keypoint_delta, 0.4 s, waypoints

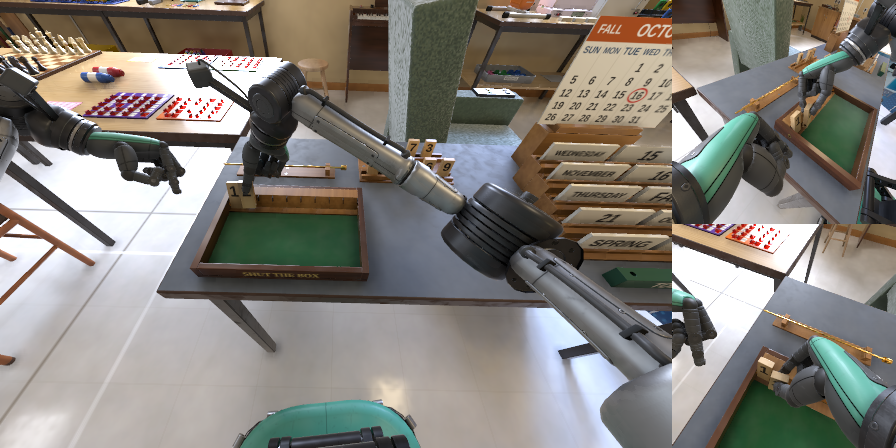R -174 314 357, -42 85 -32, -7 33 94, 1, tips 14 34 124, 16 56 126, 6 45 63, -10 42 56, -22 41 51. L -308 303 329, 52 70 -49, -58 -13 -80, 0, tips 21 -44 81, 18 -48 125, 6 -43 74, -10 -40 66, -22 -39 60. Base. Head -5 33. Camera 387, 2 77 63, 100 -3 0

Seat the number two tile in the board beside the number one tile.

R501507507499502507501499498t502513496i502486496m500500500r500501499l500500500 L500500500t500500500i500500500m500500500r500500500l500500500 B500500500
